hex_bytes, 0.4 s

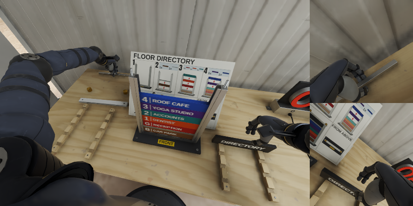R 355 438 210, 0 100 0, 21 0 98, 24, tips 15 27 124, 24 66 125, 6 67 125, -10 40 66, -21 39 60. L -270 528 705, 0 100 0, -13 0 -99, 16, tips 15 -30 124, 23 -62 125, 6 -61 125, -9 -40 66, -22 -39 59. Base. Head 23 50. Camera 543, 0 76 65, 100 0 0

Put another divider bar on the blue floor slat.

800800800800800800BEC800800800800800800800800800800800800800800800800800800800800800FFF7FA7EB80480184F802801858802800800800800800800800800800800800
